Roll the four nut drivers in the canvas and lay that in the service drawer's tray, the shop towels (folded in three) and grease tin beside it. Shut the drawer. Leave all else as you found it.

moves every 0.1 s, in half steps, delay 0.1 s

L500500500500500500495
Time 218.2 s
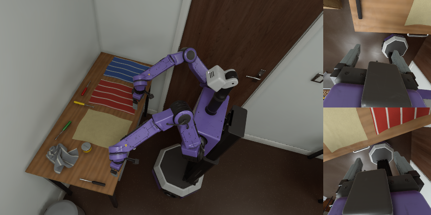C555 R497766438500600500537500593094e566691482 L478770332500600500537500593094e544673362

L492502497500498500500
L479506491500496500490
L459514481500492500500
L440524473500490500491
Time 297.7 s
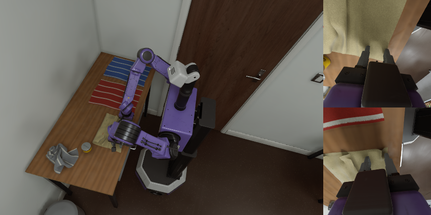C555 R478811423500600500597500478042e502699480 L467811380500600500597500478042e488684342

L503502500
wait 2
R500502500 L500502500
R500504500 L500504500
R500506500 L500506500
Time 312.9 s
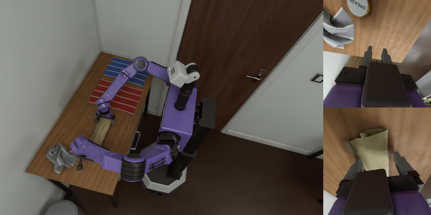C555 R442808423500600500598500478094e495712474 L432785344500600500598500479030e496691308

hold
hold
hold
hold
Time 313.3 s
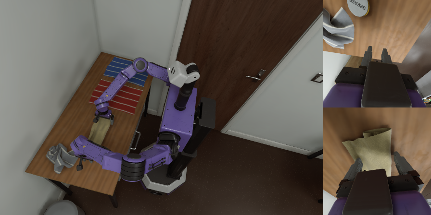C555 R441809423501600500598499478094e494714474 L432785344500600500598500478030e496691308

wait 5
R500498500
R500490500500498500500
R500480497500496500497e505484497
R500462497500492500500e510474497
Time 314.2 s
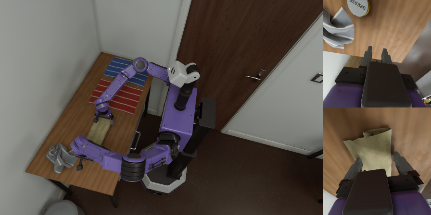C555 R441808423500600500598500478094e494713474 L432785344500600500598500478030e496691308

R499450494502488501500
R498456493502482501500
R497474490500476500496
R496490489500472500500
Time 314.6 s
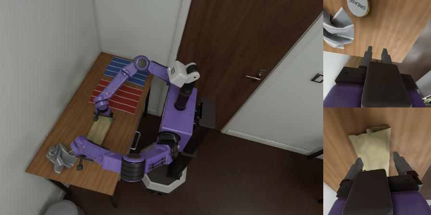C555 R440801423500600500599500485091e496709473 L432785344500600500598500478030e496691308

R496496489500468500500
R496498489500466500500
R496498489500464500497
R497498488500462500500
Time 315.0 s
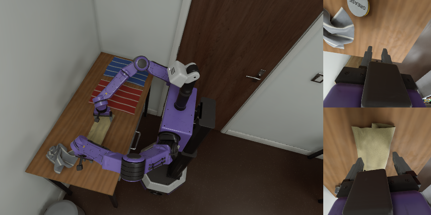C555 R440799421500600500600500505087e496709472 L432785344500600500598500478030e496691308

R495498486500460500500
R495498486500458500500
R494498488500456500500
R494498488500456500500
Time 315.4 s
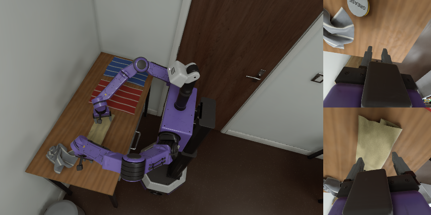C555 R439799418500600500596500529084e495711471 L432785344500600500598500478030e496691308

R496498489500456500497
R497500488500456500500
R496500489500456500500
R496500489500456500500
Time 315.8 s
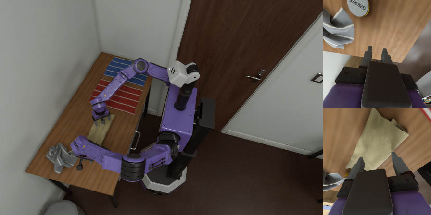C555 R438799416500600500584500555081e494712470 L432785344500600500598500478030e496691308

R496500489500456500500
R496500489500456500500e500502487
R496500489500458500500
R496502492500460500500
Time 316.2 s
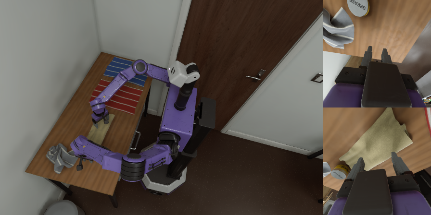C555 R437799414500600500565500576081e494714468 L432785344500600500598500478030e496691308

R498506493500460500500
R497514495500460500500
R497520495500460500500
R497522495500464500500
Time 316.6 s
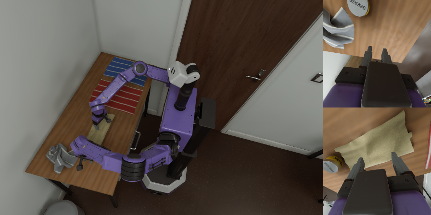C555 R436800413500600500543500590081e493715467 L432785344500600500598500479030e496691308

R497520495500470500500
R498514496500480500500
R498510499500488500500
R500504500500494500500
